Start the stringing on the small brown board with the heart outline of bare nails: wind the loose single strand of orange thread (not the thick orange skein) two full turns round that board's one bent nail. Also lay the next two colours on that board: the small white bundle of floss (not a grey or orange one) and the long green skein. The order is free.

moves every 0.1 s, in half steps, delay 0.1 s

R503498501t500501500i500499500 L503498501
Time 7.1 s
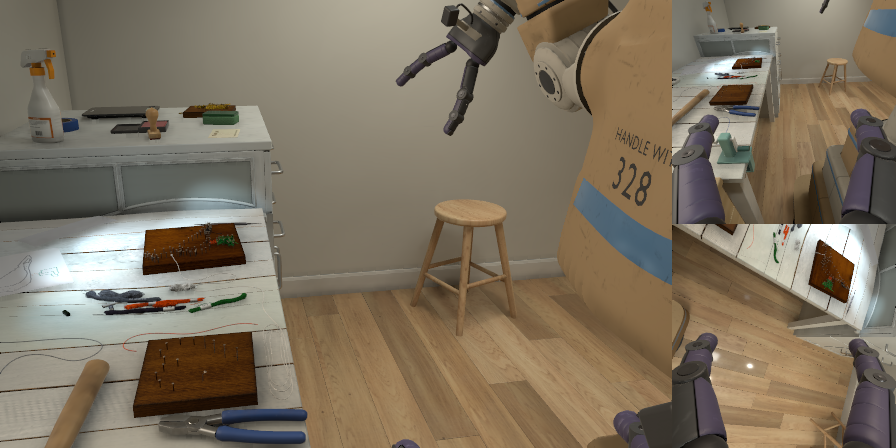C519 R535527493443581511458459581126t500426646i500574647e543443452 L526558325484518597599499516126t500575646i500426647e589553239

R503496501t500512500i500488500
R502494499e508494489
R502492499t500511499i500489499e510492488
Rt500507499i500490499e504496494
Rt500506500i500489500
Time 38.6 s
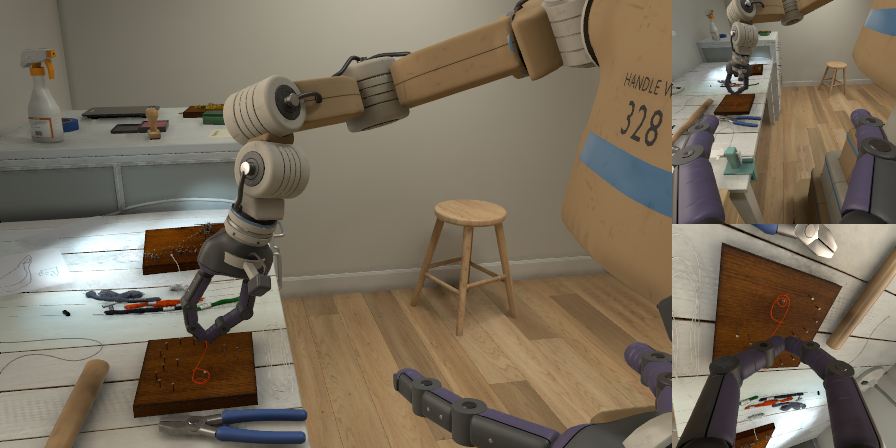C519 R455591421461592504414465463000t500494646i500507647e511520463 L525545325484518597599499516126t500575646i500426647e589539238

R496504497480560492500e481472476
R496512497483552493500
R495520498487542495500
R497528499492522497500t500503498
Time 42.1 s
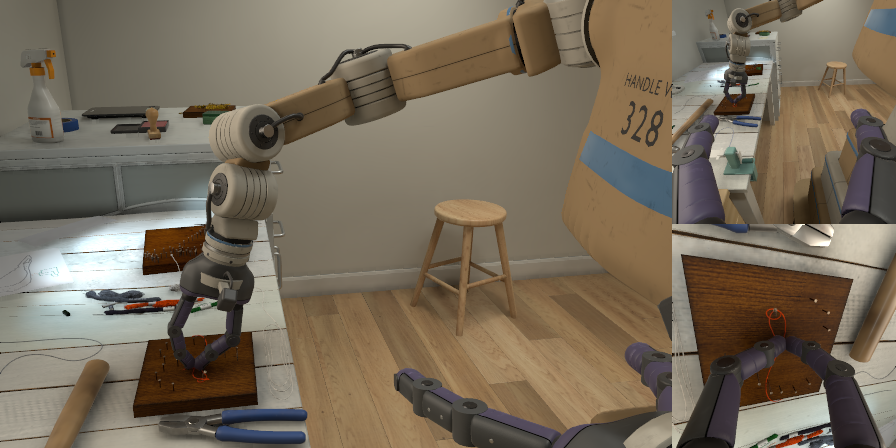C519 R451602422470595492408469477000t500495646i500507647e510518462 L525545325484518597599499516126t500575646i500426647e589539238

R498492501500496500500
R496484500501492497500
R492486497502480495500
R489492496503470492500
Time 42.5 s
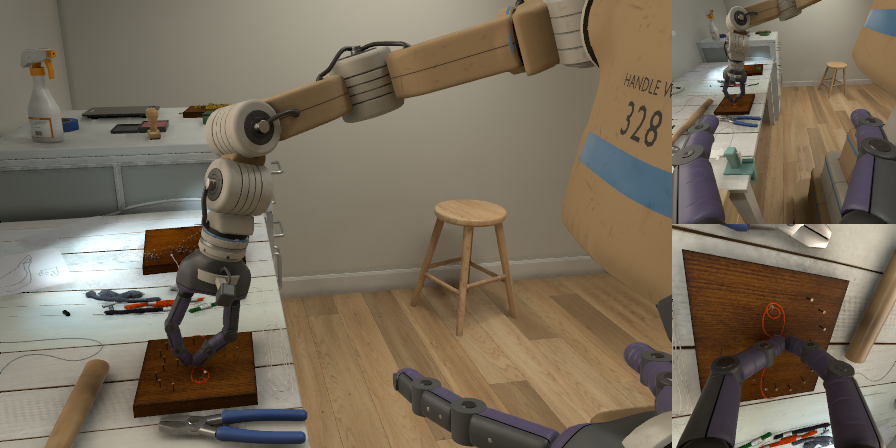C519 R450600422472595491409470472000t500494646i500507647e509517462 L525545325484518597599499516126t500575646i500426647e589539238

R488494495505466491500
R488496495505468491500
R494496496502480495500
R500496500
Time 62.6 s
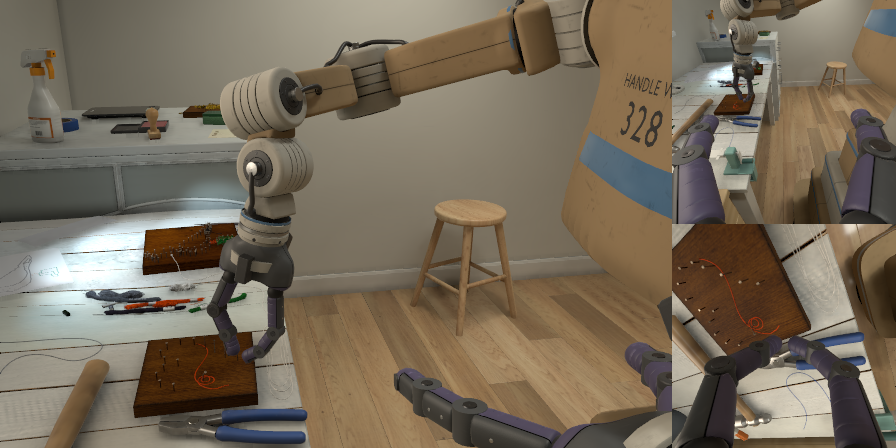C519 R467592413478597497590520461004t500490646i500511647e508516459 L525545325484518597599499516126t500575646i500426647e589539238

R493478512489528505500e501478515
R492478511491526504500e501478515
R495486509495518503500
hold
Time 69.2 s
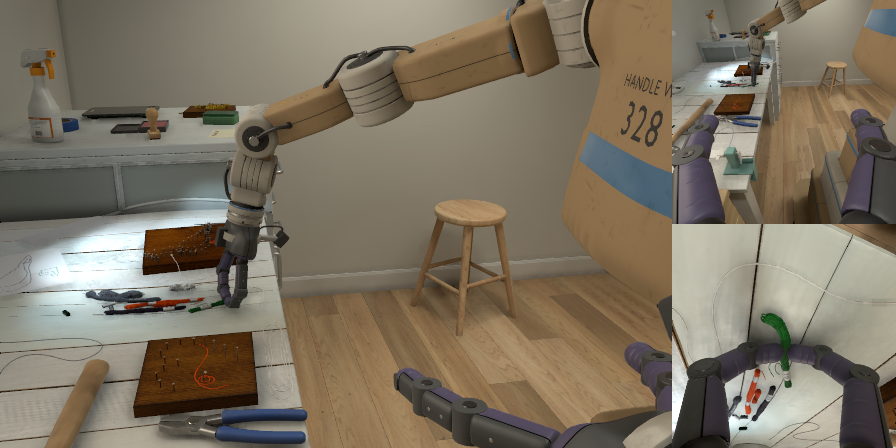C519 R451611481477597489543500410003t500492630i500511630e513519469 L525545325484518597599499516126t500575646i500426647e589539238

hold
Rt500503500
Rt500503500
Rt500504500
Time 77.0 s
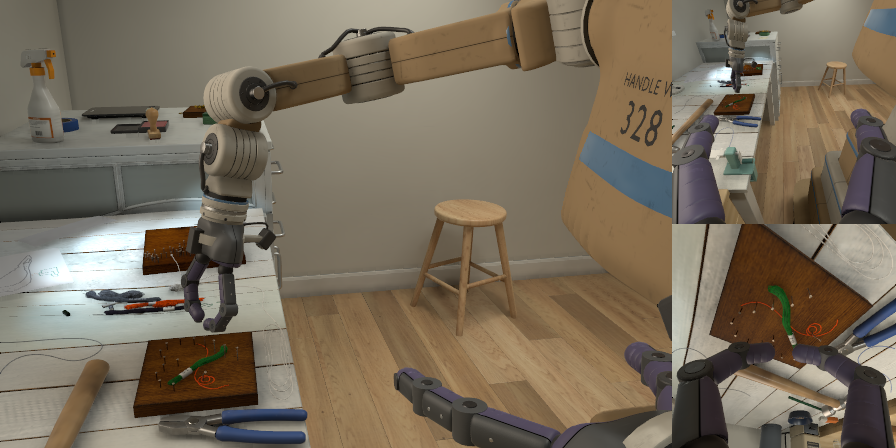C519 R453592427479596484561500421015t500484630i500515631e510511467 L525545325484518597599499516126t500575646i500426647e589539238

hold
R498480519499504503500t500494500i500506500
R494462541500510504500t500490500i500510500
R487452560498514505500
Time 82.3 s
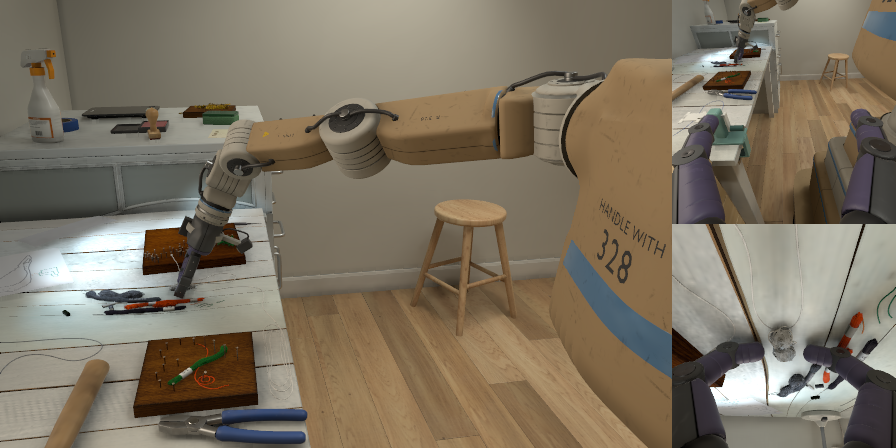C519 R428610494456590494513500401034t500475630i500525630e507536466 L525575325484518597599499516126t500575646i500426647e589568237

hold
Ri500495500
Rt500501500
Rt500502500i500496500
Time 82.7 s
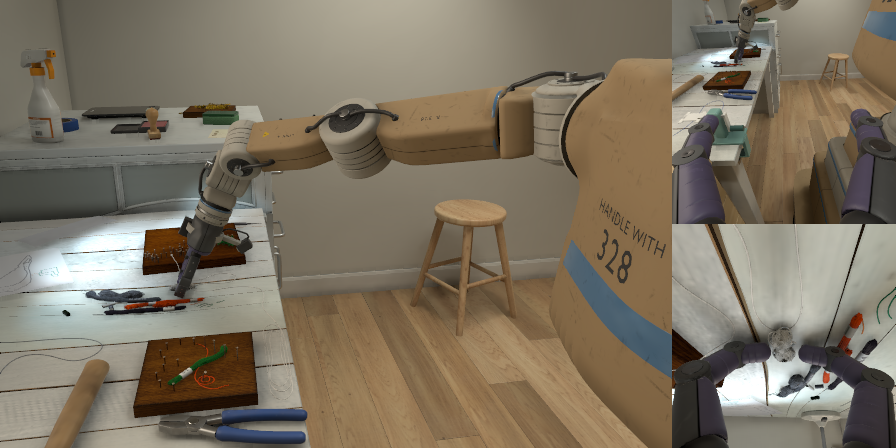C519 R428611494456590494513500401023t500480630i500520630e507537466 L525575325484518597599499516126t500575646i500426647e589568237

Rt500503500i500496500
Ri500496501
Rt500503501i500496501
Rt500503501i500496501
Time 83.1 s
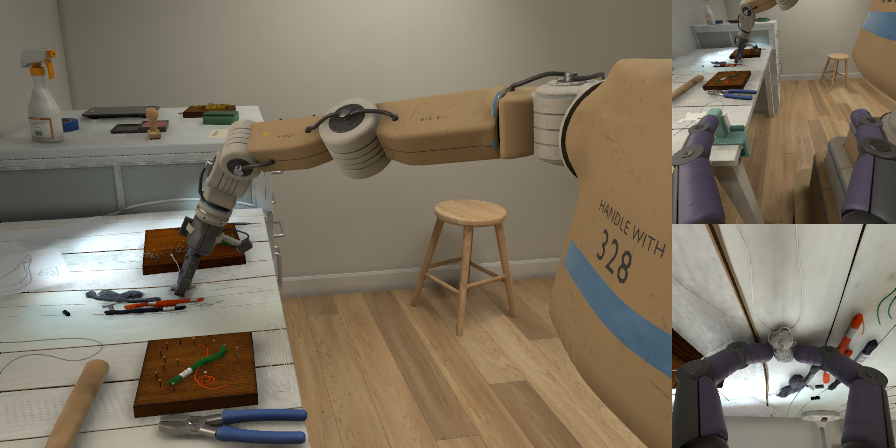C519 R428611494456590494513500401016t500483630i500515630e507537466 L525575325484518597599499516126t500575646i500426647e589568237

Rt500503500i500495500
Rt500504500i500495500
Rt500504500i500495500
Rt500504500i500495500
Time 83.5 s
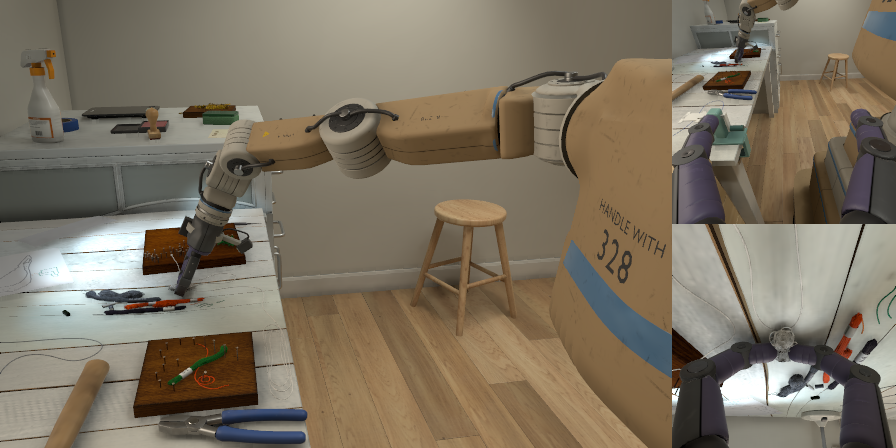C519 R428610494456590494513500401008t500486630i500511631e507536466 L525575325484518597599499516126t500575646i500426647e589568237

Rt500504500i500495500
Rt500504500i500494500
Rt500504500
Rt500501499i500497498
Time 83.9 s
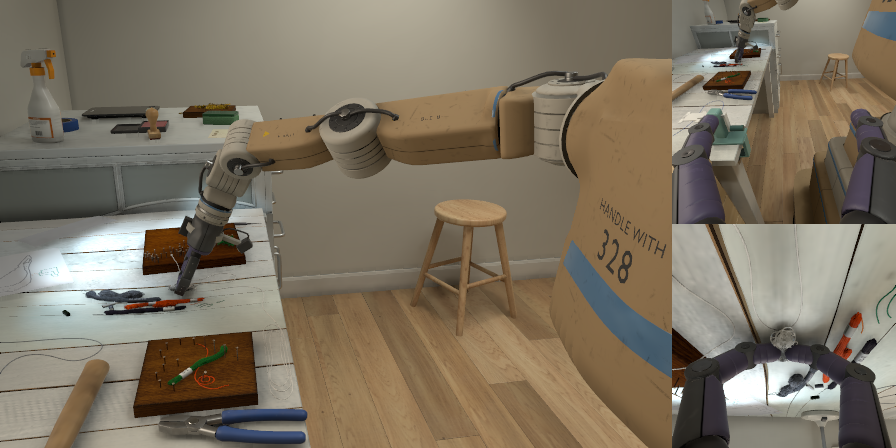C519 R428610494456590494513500401002t500489631i500508631e507536466 L525575325484518597599499516126t500575646i500426647e589568237

Rt500504497i500493495
Rt500507496i500489493
Rt500507496i500488493
hold
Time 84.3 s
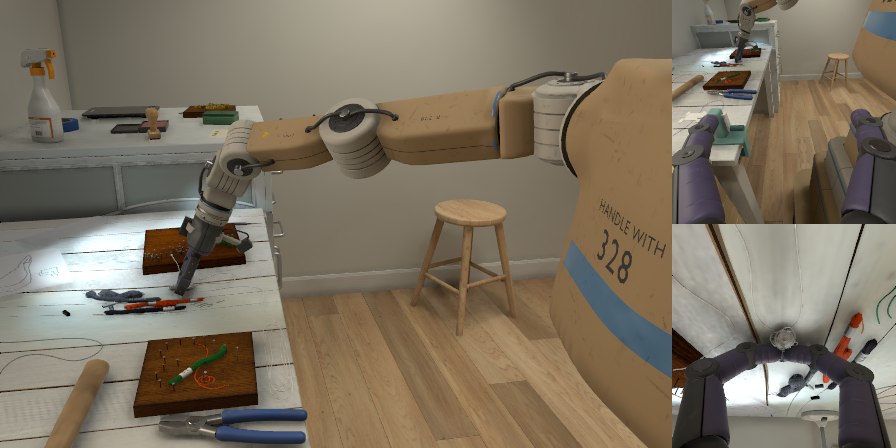C519 R428610494456590494513500401000t500490630i500507631e507536466 L525575325484518597599499516126t500575646i500426647e589568237

hold
R504484498e502486508
R504466498e503470516
R504452500i500491495e504462518
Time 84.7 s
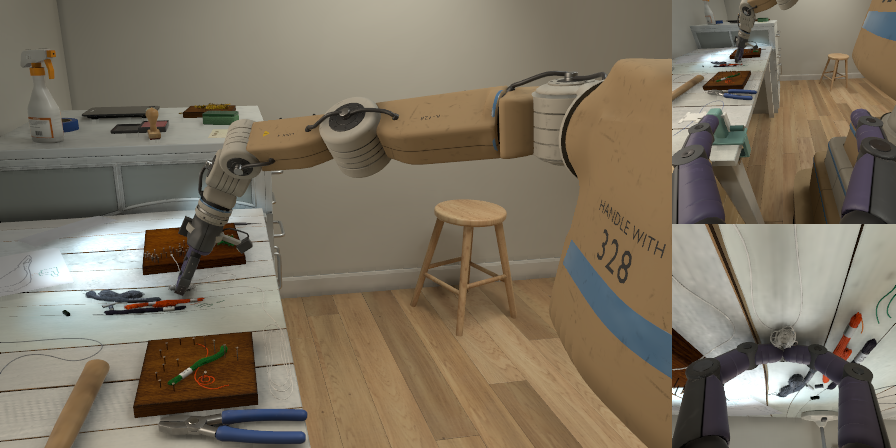C519 R427610494457590494513500401000t500491630i500506631e507535467 L525575325484518597599499516126t500575646i500426647e589568237

R505444497t500503498i500494497
R505442497i500495497
R505450497
R505468497
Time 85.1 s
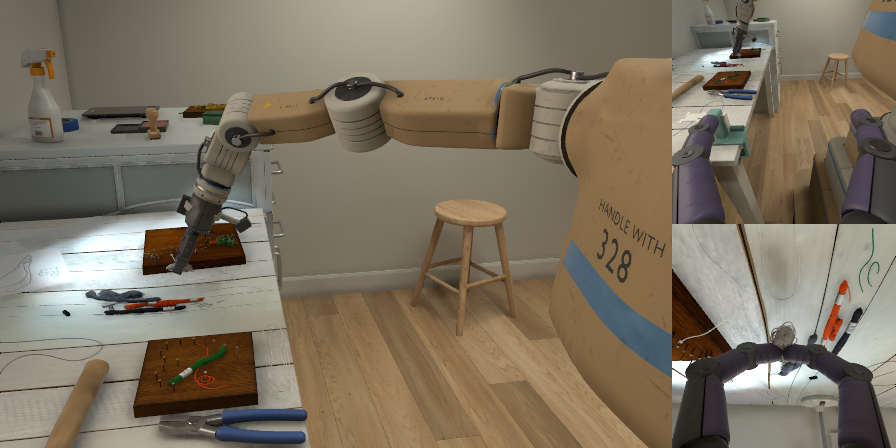C519 R427599494456590494513500401000t500490630i500506631e508527471 L525575325484518597599499516126t500575646i500426647e589568237

hold
hold
hold
hold
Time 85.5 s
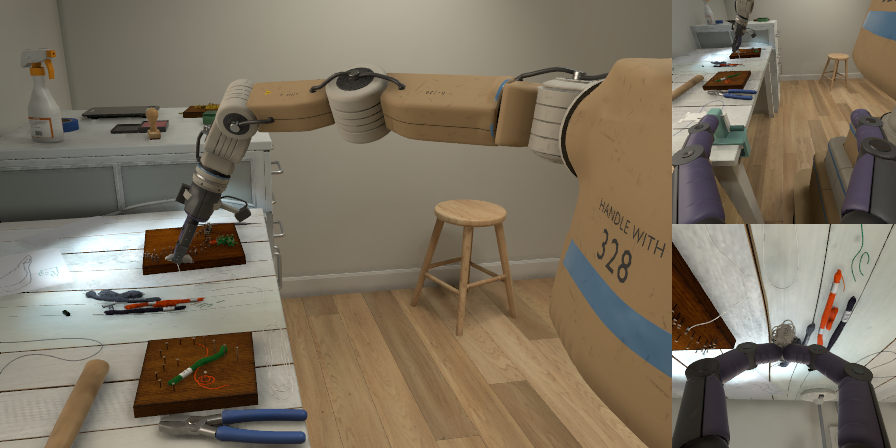C519 R428596494456590494513500401000t500490630i500506631e508524471 L525575325484518597599499516126t500575646i500426647e589568237

hold
R506496495
hold
hold
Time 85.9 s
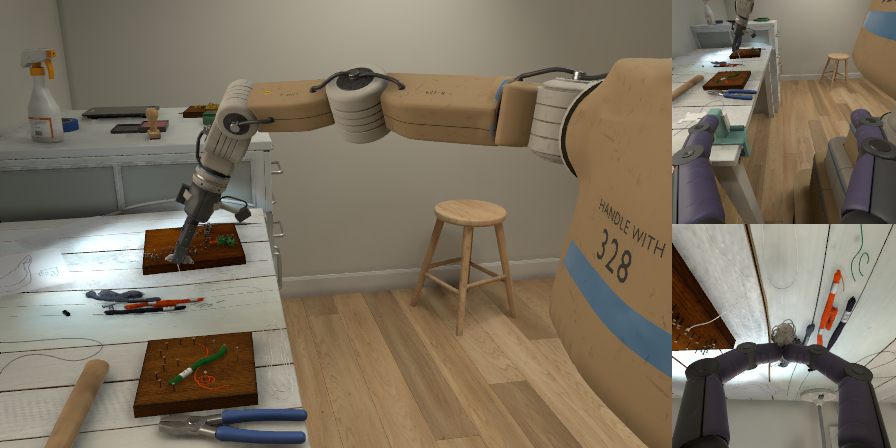C519 R428596494456590494513500401000t500490630i500506631e509524471 L525575325484518597599499516126t500575646i500426647e589568237

hold
R512498474
R518498446500498500500
R524492426502494499500i500494497
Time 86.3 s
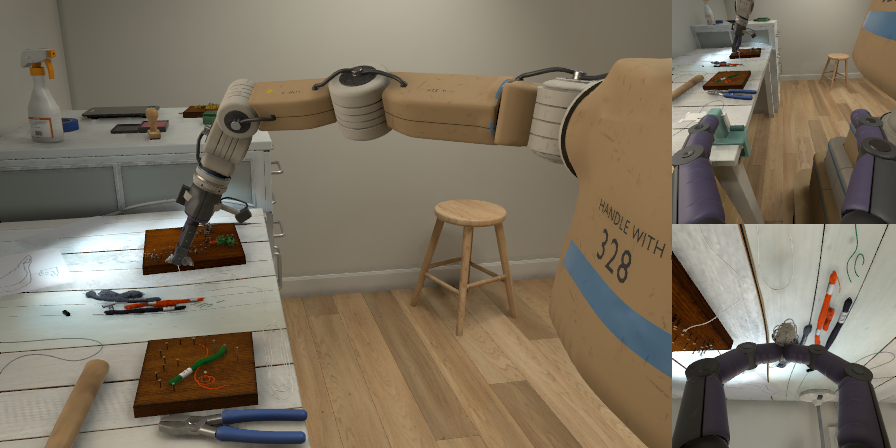C519 R428596491457590494513500401000t500490630i500506631e510523474 L525575325484518597599499516126t500575646i500426647e589568237

R529492410502492499500i500495497
R529492401501492502500
R529494396500492500500t500504498i500494497
R531496396500492500500t500503498i500495497e496494496 Le496500500
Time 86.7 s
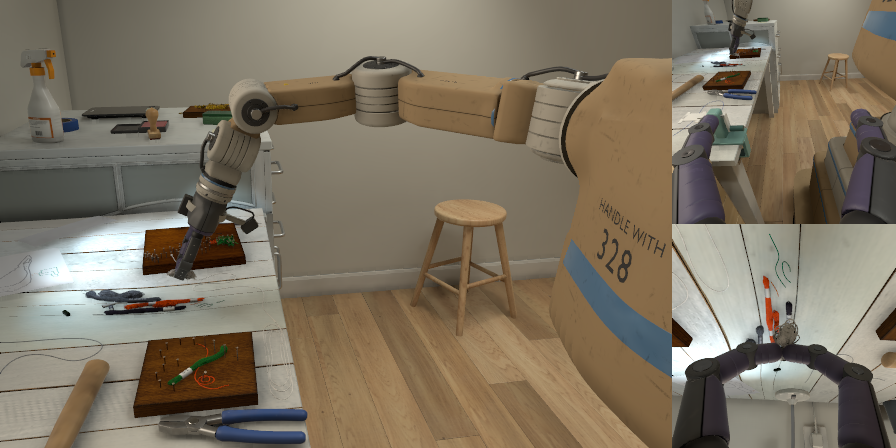C519 R433595474456590494517502401000t500490630i500506631e517522483 L525575325484518597599499516126t500575646i500426647e589568237

R530496398500494500500
R531494396500494500500
R528494399502492499500
R527498406502492499500
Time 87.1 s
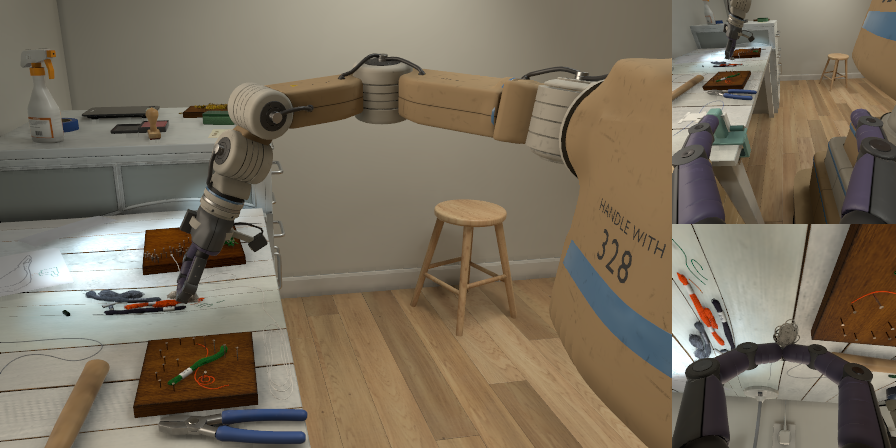C519 R439594451456589493521502402000t500490630i500506631e516521482 L525575325484518597599499516126t500575646i500426647e589568236

R526502416500494500500
R519512439499496498500
R514520460
R508526476500498500500
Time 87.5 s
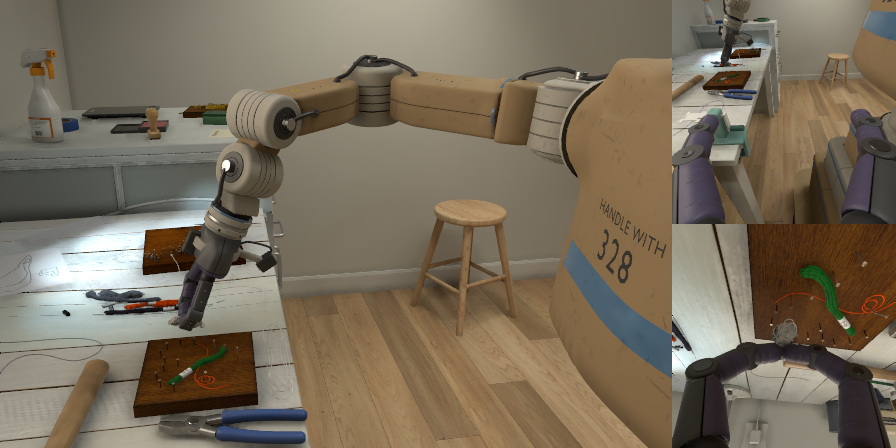C519 R444596434457590492526504403000t500490630i500506631e512521476 L525575325484518597599499516126t500575646i500426647e589568236

R505528488e493508490
R504528494
R502526499
R503516501
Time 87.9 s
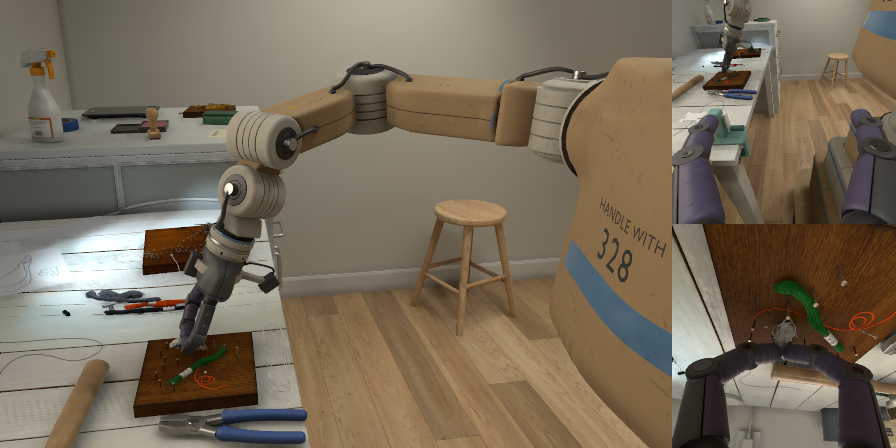C519 R445602430457590492526504404000t500490630i500506631e510523474 L525575325484518597599499516126t500575646i500426647e589568236

hold
hold
hold
hold
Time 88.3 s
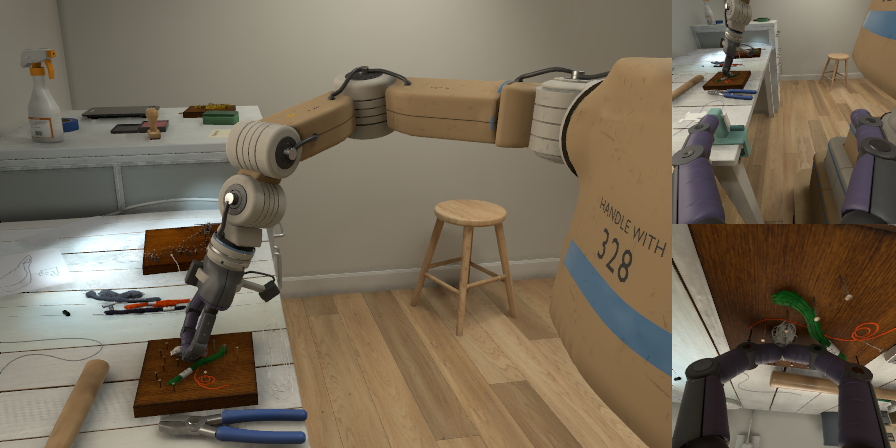C519 R445604430457590492526504404000t500490630i500506631e510525474 L525575325484518597599499516126t500575646i500426647e589568236

R501498502
R499498503
hold
hold
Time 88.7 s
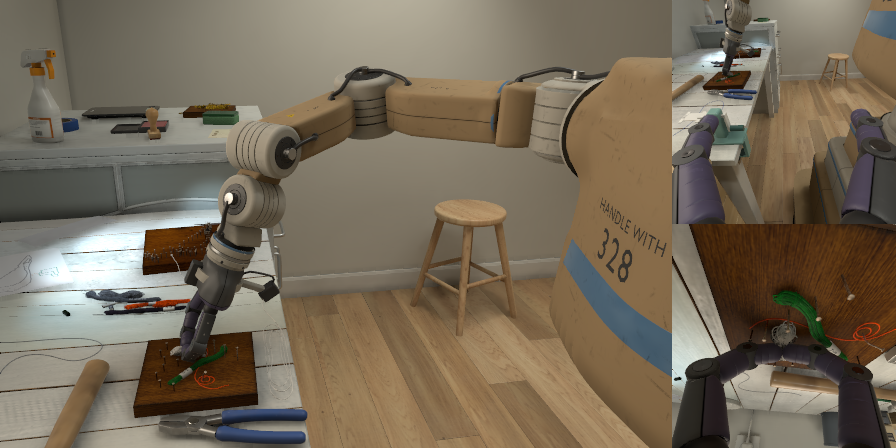C519 R445605430457590491526504404000t500490630i500506631e510525474 L525575325484518597599499516126t500575646i500426647e589568236

R503496501
hold
Rt500502499i500497498
Rt500497500i500504499
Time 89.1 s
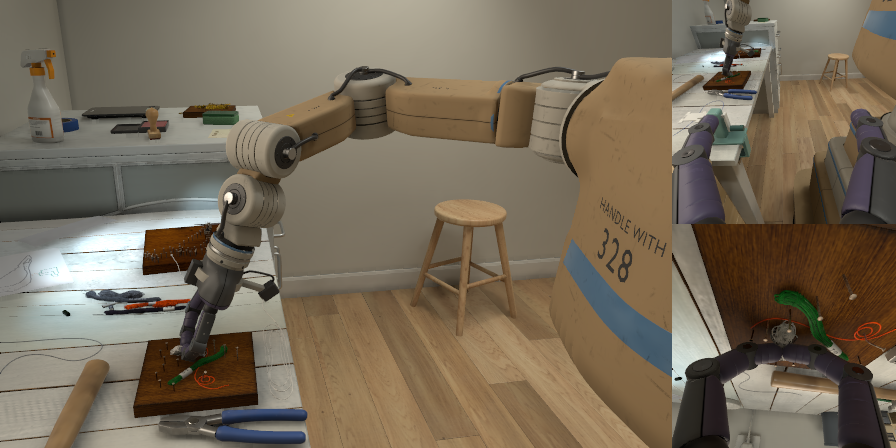C519 R445604431457590491526504404000t500490630i500506631e510525474 L525575325484518597599499516126t500575646i500426647e589568236

Rt500491500i500511500
Rt500489501i500514500
Rt500490500i500512500
Rt500496500i500507500
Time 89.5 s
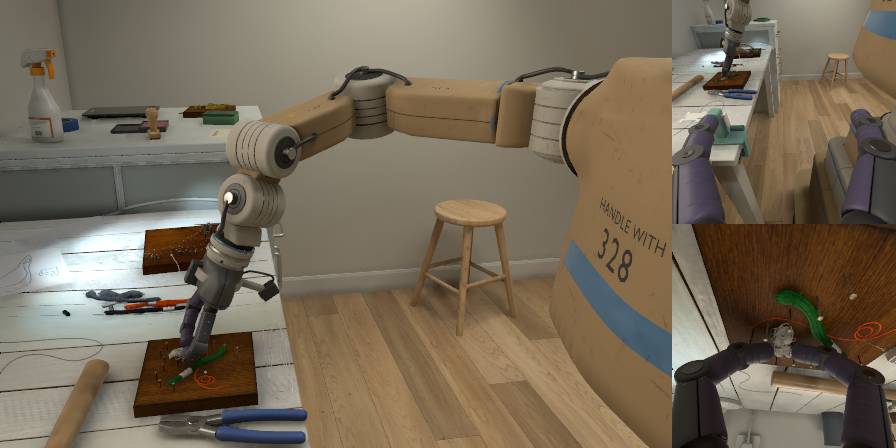C519 R445604431457590491526504404019t500481630i500517631e510525474 L525575325484518597599499516126t500575646i500426647e589568236

Ri500502500
hold
hold
hold
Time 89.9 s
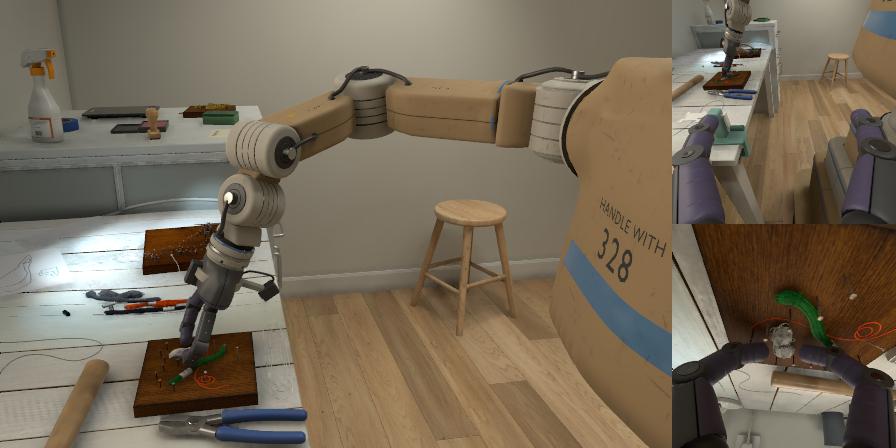C519 R445604431457590491526504404025t500479630i500520631e510525474 L525575325484518597599499516126t500575646i500426647e589568236

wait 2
R503486501
R503466501
R504444500
R509426500
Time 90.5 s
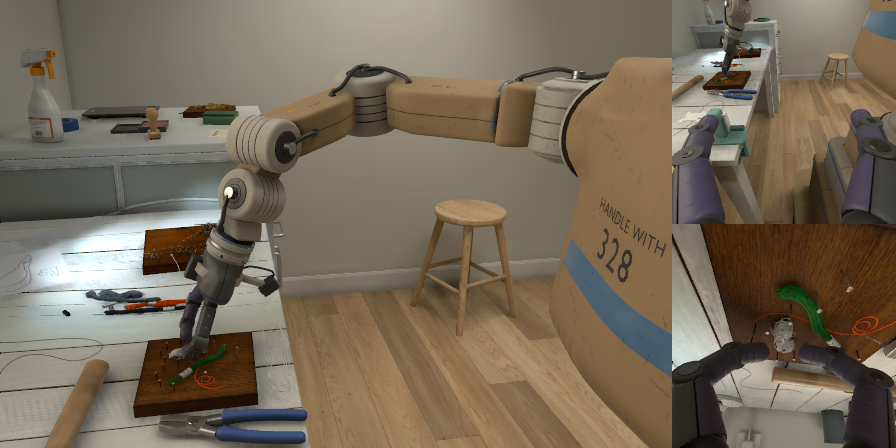C519 R445601431457590491526503404025t500479630i500520631e511523475 L525575325484518597599499516126t500575646i500426647e589568236

R523416502
R546420504
R564432504e524460522
R574444506e532448524
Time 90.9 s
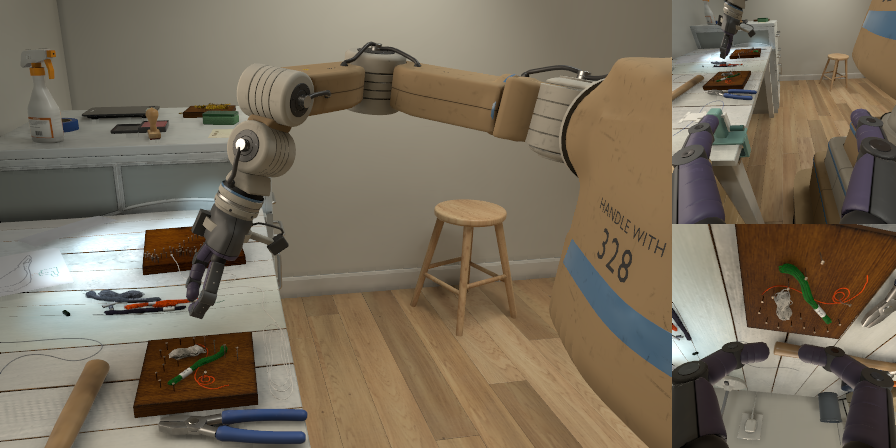C519 R450585431456590491526503404025t500479630i500520631e514516478 L525575325484518597599499516126t500575646i500426647e589568237

R576454505e537444524
R567464505e532450515
R545476505e521466507
R521488501e507486501
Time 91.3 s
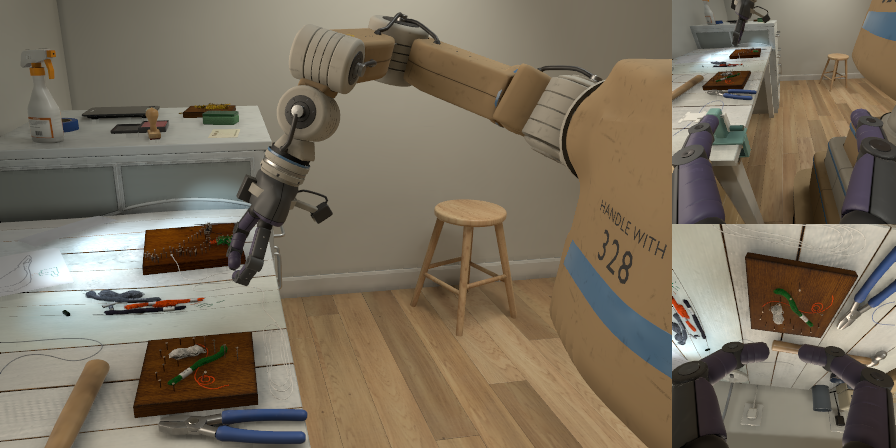C519 R465575432456589491526504404025t500479630i500520631e521505483 L526575325484518597599499516126t500575646i500426647e589568236

hold
hold
hold
hold
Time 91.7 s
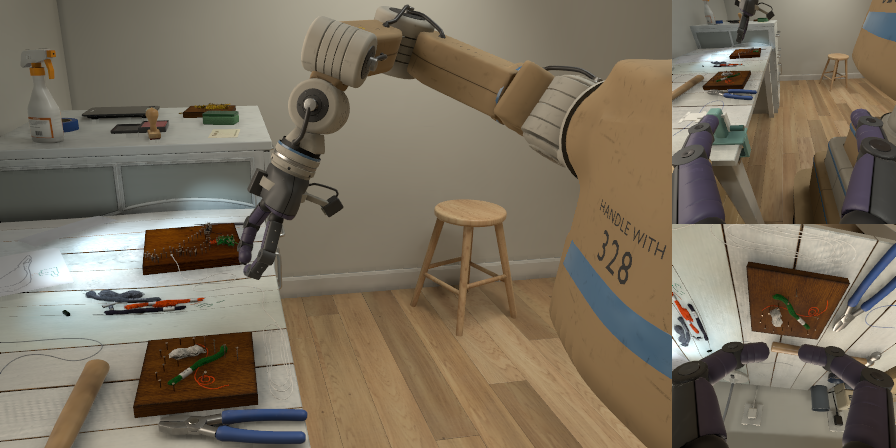C519 R467574432457590491526504404025t500479630i500520631e522504484 L525575325484518597599499516126t500575646i500426647e589568236

hold
hold
hold
hold
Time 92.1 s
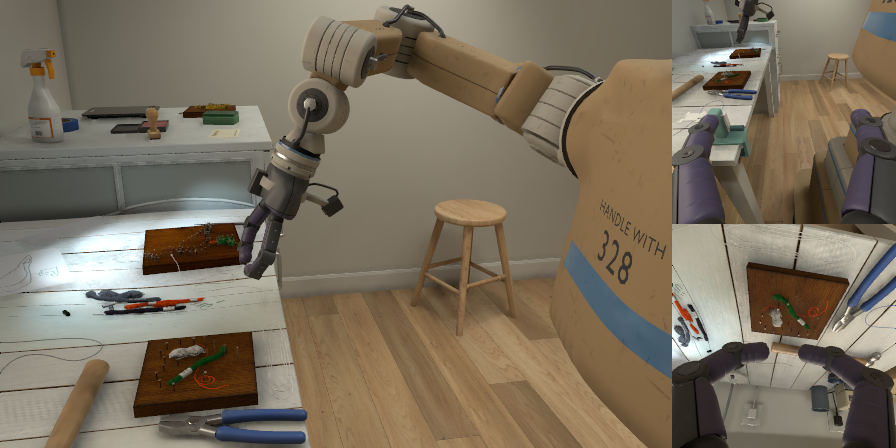C519 R467574432457590491526503404025t500479630i500520631e522504484 L525575325484518597599499516126t500575646i500426647e589568236

hold
hold
hold
hold
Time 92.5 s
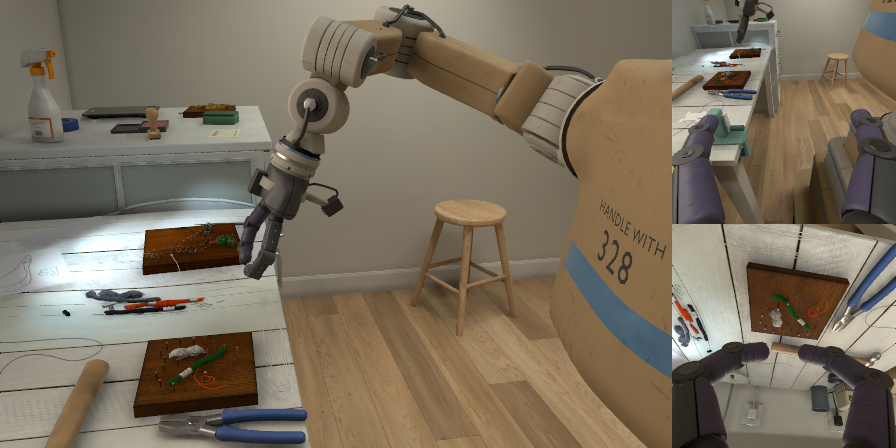C519 R467574432457590491526503404025t500479630i500520631e522504484 L525575325484518597599499516126t500575646i500426647e589568236

done
